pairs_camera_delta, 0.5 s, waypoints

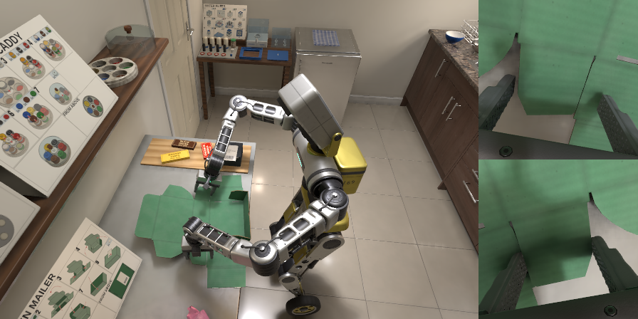R -172 153 1444, -33 67 66, -94 -22 -25, 69. L -161 388 1207, 0 71 71, 100 -3 2, 88. Base. Camera 1156, 0 -71 -71

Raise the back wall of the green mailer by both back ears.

R: position x=+3 y=+3 z=+5 rotation rx=+0.0 ry=-5.0 rz=+4.3 grip=-6 | L: position x=-1 y=+9 z=+8 rotation rx=+0.0 ry=-0.1 rz=+0.0 | base forward=+0 left=+0 turn_left=+0.0
